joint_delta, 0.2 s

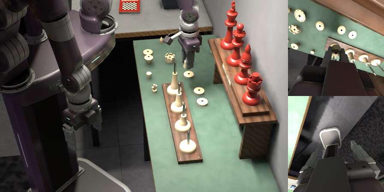R joints -8 15 22 130 0 13 9, 315 -151 202, 0 0 -100, 0 -100 0, 94. L joints 38 20 39 105 -4 16 22, 310 389 150, -1 2 -100, 84 -55 -1, 27. Torso joints 800. Base. Camera 1049 -726 1163, -49 57 -66, 77 64 -2

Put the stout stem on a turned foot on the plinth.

R501500500500503500496500 L390502487491525520541494 B500500500
